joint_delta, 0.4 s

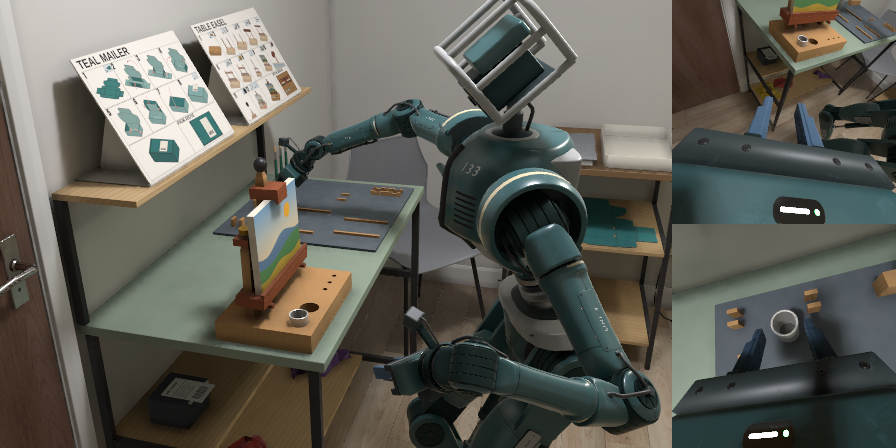R joints 92 76 -119 57 -71 22 -4, 528 -706 87, 66 -26 -70, -36 -93 0, 54. L joints -26 40 50 120 -70 90 122, 311 357 167, 44 -76 -48, -87 -50 -1, 32. Torso joints 373. Base. Camera 441 1317 835, -5 -92 -39, -100 6 -3

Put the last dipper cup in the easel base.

R397433563386638489373500 B500500500
